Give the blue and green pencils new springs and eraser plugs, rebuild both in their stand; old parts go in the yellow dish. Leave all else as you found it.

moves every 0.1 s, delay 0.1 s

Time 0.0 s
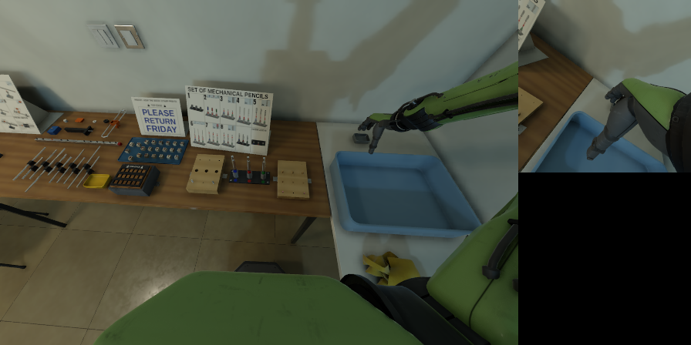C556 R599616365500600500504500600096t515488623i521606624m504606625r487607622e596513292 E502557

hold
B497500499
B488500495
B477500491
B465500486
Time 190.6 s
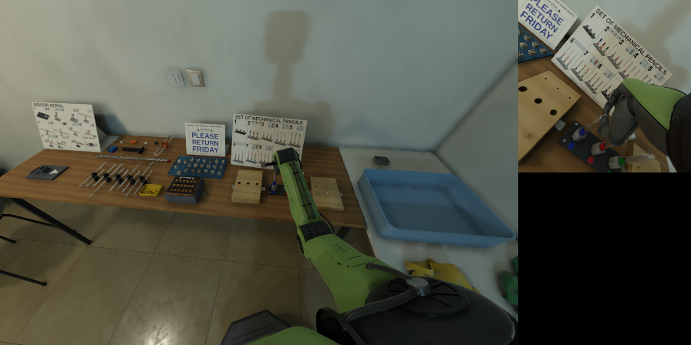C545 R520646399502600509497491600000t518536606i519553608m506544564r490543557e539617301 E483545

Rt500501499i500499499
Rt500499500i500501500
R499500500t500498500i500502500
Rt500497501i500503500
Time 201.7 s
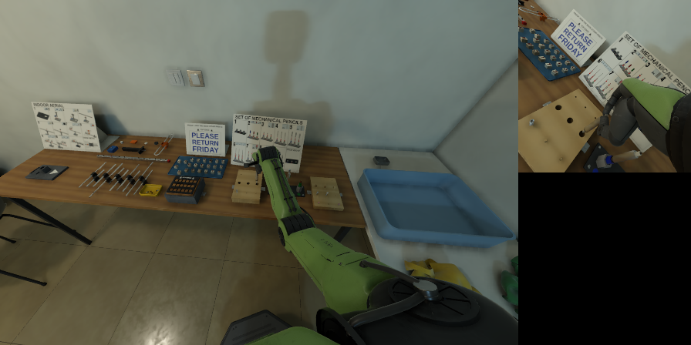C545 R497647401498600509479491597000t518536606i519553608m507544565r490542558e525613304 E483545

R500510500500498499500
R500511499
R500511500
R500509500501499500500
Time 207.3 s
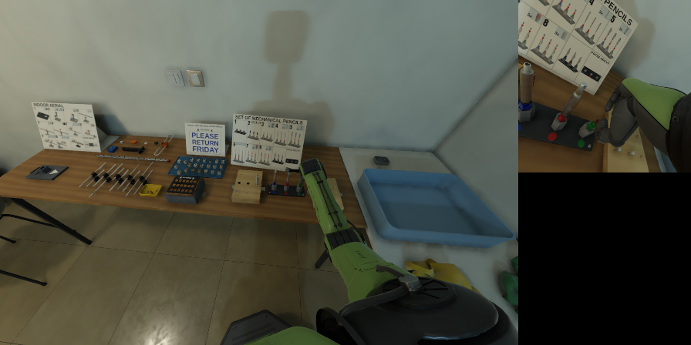C545 R553656395503600508530492595008t518530607i518564608m506543574r490540566e558618295 E483545

hold
R499505500
R499510500500499500500
R499514500500498500500
R499514500
R499512500500499500500
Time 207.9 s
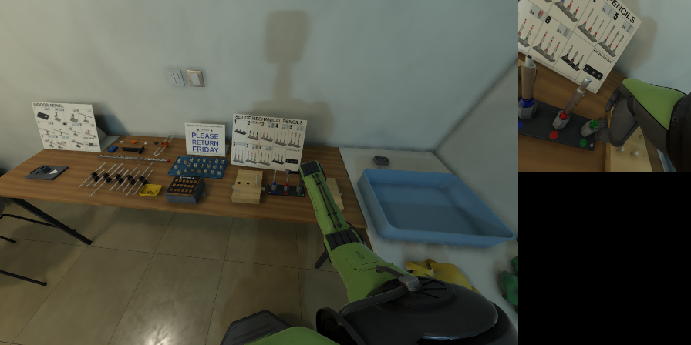C545 R552660395503600508529492595008t518530607i518564608m506543574r490540566e557619295 E483545

R499509500501499500500
hold
R500501500500500500500
hold
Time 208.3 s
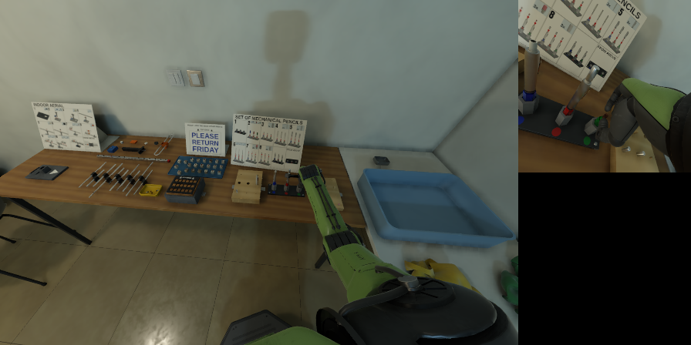C545 R552664395502600509528491596008t518530607i518564608m506543574r490540566e556619294 E483545

Rt500505499i501495500
hold
Rt500504500i500495500
Rt500502500i500495500
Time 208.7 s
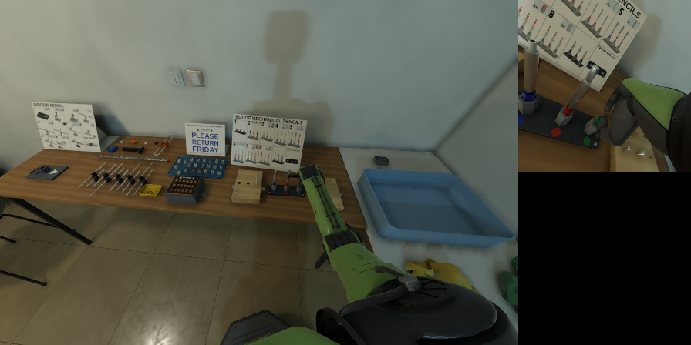C545 R552664395502600508528491596003t518534606i519560608m506543574r490540566e556619295 E483545

Ri500495500
Rt500501500i501495500
hold
Rt500500499i500499499m500500499
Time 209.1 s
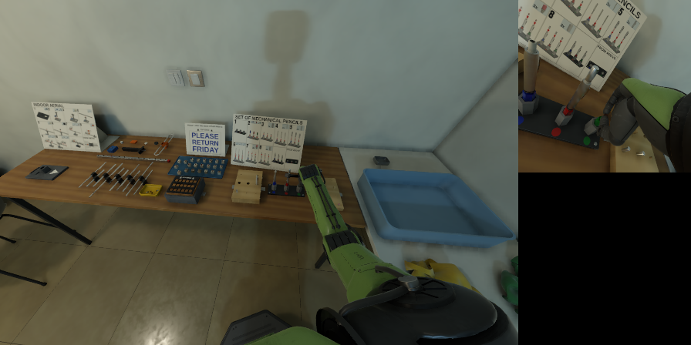C545 R552664395502600508528491596000t518535606i519555608m506543574r490540566e556619295 E483545

Rt500501498i500499498m500500497r500501498
Rt500503498i500497498r500500497
Ri500497499m500500497
Rm500500497r500500497
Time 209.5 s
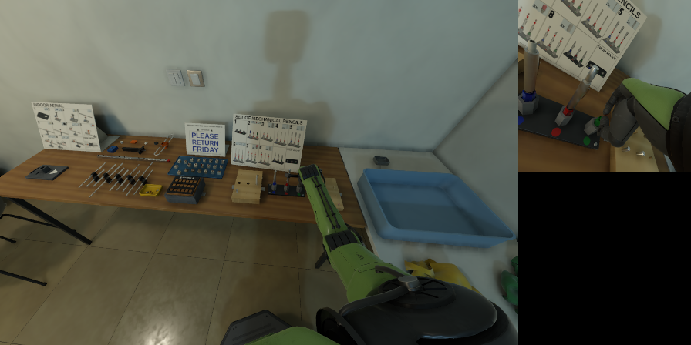C545 R552664395502600508528491596000t518535605i519554607m506543572r490540564e556619295 E483545

Rm500500497
Rr500501498
Rm500501498r500501498
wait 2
R500498500
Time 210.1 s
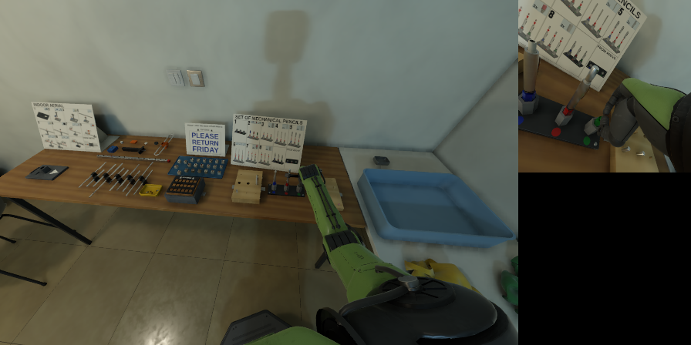C545 R552664395502600508528491596000t517535606i519554608m506544567r490541560e556619295 E483545

R500496500
R500492500500501500500
R500490500
R500488500500501500500
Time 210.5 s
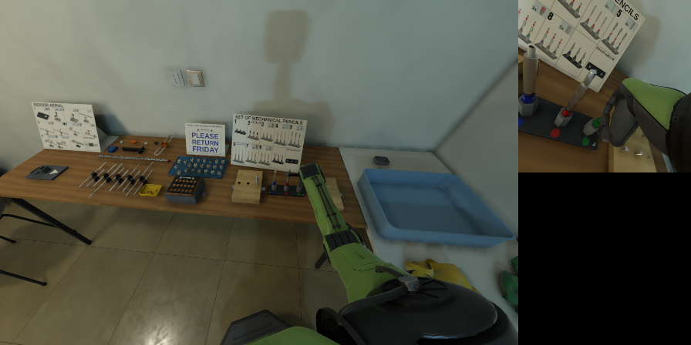C545 R552662395502600508529491595000t517535606i519554608m506544567r490541560e557619295 E483545

R500487500500501500500
R500482500500502500500
R500478500498503501500
R500475500494507502500
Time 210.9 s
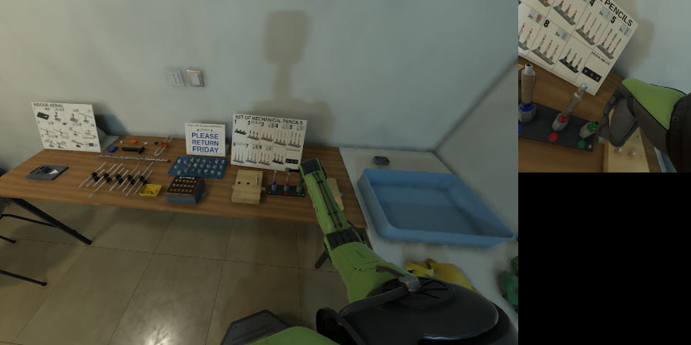C545 R552655395503600508531492595000t517535606i519554608m506544567r490541560e557618295 E483545

R500476500491510504500
R499477501490512505500
R499479500489512505500
R498478499489512505500
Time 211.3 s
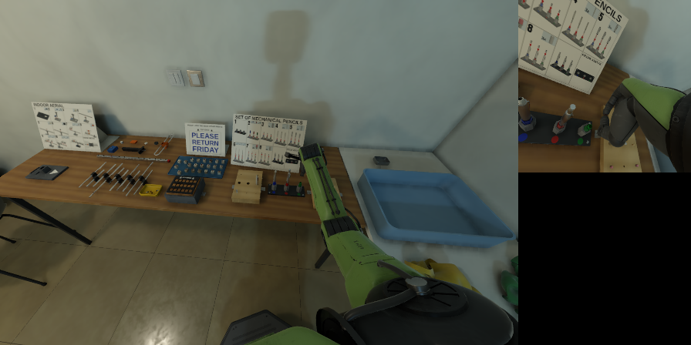C545 R552645395497600496545505589000t517535606i519554608m506544567r490541560e555613302 E483545

R495476498491510505500
R487479498495502503500
R480485497498494501500
R478492497499492500500
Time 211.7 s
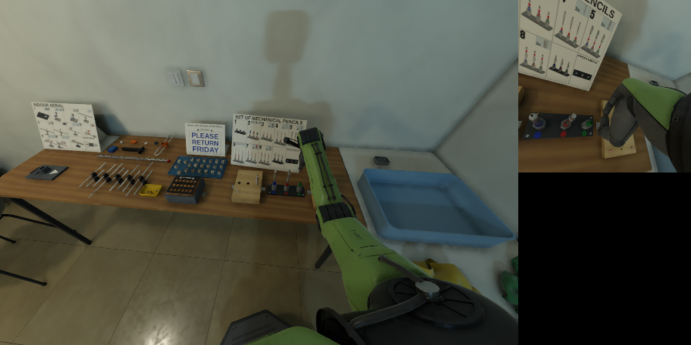C545 R548637394491599485551517584000t517535606i519554608m506544567r490541560e552606310 E483545

R482497498500493500500
R490500499500496500500
R496500500500498500500
hold
